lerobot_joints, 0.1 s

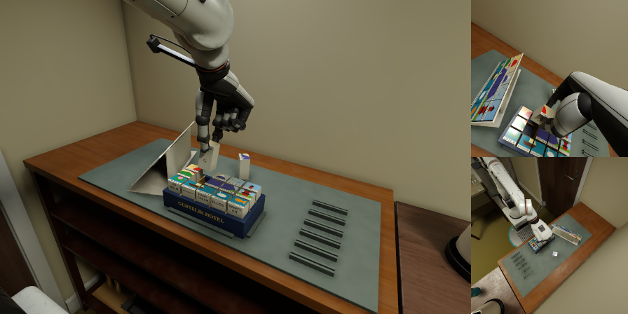R joints 1 -6 115 -3 47 -17, 571 43 172, -10 11 -99, 99 1 -10, 14, tips 21 41 176, 22 87 178, 9 64 89, -14 61 80, -31 60 72. Torso joints 412. Base. Camera 80 -277 436, 79 40 -46, 47 -88 5
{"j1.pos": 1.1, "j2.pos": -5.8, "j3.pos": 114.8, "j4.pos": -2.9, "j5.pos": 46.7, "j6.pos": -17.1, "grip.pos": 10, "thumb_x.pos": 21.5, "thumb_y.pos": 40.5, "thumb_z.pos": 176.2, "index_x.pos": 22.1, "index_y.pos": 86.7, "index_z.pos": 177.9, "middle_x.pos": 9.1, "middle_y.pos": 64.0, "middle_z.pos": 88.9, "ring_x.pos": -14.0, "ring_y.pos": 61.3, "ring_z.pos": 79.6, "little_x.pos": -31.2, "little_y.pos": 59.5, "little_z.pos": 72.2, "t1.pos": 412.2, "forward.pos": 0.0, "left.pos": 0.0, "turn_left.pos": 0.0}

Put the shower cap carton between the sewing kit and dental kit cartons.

{"j1.pos": 1.1, "j2.pos": -5.3, "j3.pos": 114.8, "j4.pos": -2.8, "j5.pos": 46.4, "j6.pos": -17.0, "grip.pos": 0, "thumb_x.pos": 22.5, "thumb_y.pos": 49.7, "thumb_z.pos": 174.2, "index_x.pos": 23.4, "index_y.pos": 77.7, "index_z.pos": 175.2, "middle_x.pos": 9.0, "middle_y.pos": 63.4, "middle_z.pos": 89.5, "ring_x.pos": -14.2, "ring_y.pos": 61.6, "ring_z.pos": 79.4, "little_x.pos": -30.3, "little_y.pos": 58.6, "little_z.pos": 72.7, "t1.pos": 412.1, "forward.pos": 0.0, "left.pos": -0.1, "turn_left.pos": 0.0}
